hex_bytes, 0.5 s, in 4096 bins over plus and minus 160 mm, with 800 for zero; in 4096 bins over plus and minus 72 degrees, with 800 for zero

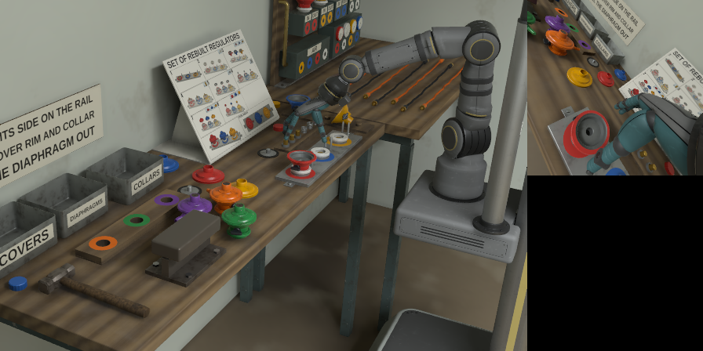R 138 744 1827, 0 100 -7, -99 1 17, 81, tips 12 -11 103, 20 90 104, 5 90 105. Base. Camera 850, 2 42 91, 100 -4 0

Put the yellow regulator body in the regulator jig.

3D579678B8257CF892000800800800800800800800800800800800800
